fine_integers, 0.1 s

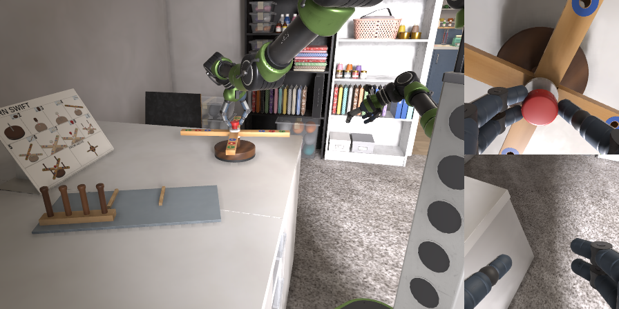R 482 -330 145, 68 -18 -71, -26 -97 0, 59, tips 0 -39 145, 12 37 146, -12 37 146. L 720 101 141, 0 1 -100, -25 -97 -1, 30, tips 0 24 144, 12 -22 146, -12 -25 146. Base. Camera -390 728 511, 81 -45 -37, -49 -87 -1
48241,-32971,14535,27896,-3675,11577,5944,0,-3914,14519,1151,3740,14641,-1152,3740,14641,72010,10131,14132,-31104,3957,4,3035,0,2402,14397,1152,-2223,14595,-1151,-2463,14650,0,0,0

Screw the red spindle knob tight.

48176,-32960,14578,27891,-3676,11597,6008,0,-3939,14500,1152,3777,14644,-1151,3777,14644,72041,10176,14257,-30834,-5994,-56,3091,0,2399,14378,1152,-2207,14577,-1152,-2434,14630,-3,-1,-6
